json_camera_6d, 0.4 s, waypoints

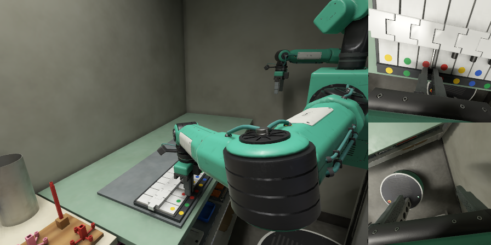R 598 -202 1208, 4 95 30, 61 -26 75, 110. L 17 233 657, 4 95 31, 46 -29 84, 9. Base. Camera 465, -4 -95 -30
{"right": {"position": [0.598, -0.202, 1.208], "rotation": [-0.790, -0.156, 0.593, 0.612, -0.261, 0.747], "gripper": 0.110}, "left": {"position": [0.017, 0.233, 0.657], "rotation": [-0.887, -0.110, 0.449, 0.461, -0.287, 0.839], "gripper": 0.009}, "base": [0.000, 0.000, 0.000]}

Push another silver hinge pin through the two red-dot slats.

{"right": {"position": [0.598, -0.202, 1.208], "rotation": [-0.790, -0.156, 0.593, 0.612, -0.261, 0.747], "gripper": 0.110}, "left": {"position": [-0.014, 0.230, 0.672], "rotation": [-0.887, -0.110, 0.449, 0.461, -0.287, 0.840], "gripper": 0.000}, "base": [0.000, 0.000, 0.000]}
